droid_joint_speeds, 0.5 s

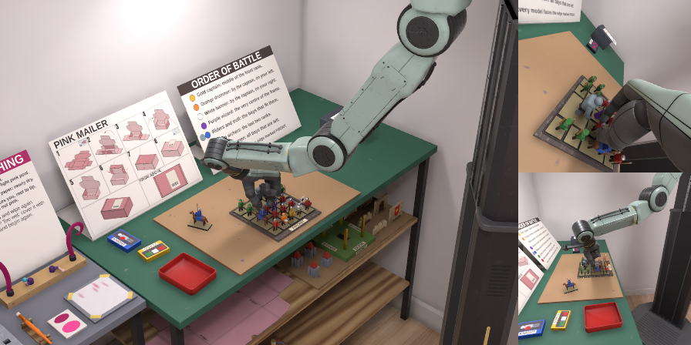R joints 24 25 52 -35 -102 106, 447 -293 59, -20 9 -97, -68 -73 7, 4, tips 19 40 148, 21 71 150, 8 54 76, -14 51 68. Torso joints 830. Base. Camera 287 1518 1370, 8 -83 -55, -100 -9 -1

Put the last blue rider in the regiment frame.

[-0.11, -0.08, 0.42, -0.07, -0.15, -0.13, 0.93, 0.000, -0.003, 0.000, -0.001, 0.007, 0.000, 0.000, -0.005, 0.018, 0.002, -0.006, 0.019, 0.000, 0.000, 0.000, 0.000]
